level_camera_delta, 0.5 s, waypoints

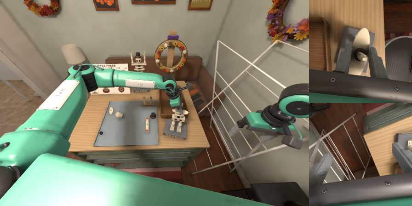R 379 401 188, 0 100 0, -98 0 19, 110. L 162 486 397, 46 88 -8, -18 0 -98, 30. Base. Head 11 47. Camera 746, 0 73 68, 100 0 0

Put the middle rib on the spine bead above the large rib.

R500500500500500500500 L482471505500501500500 B500500500 E500500
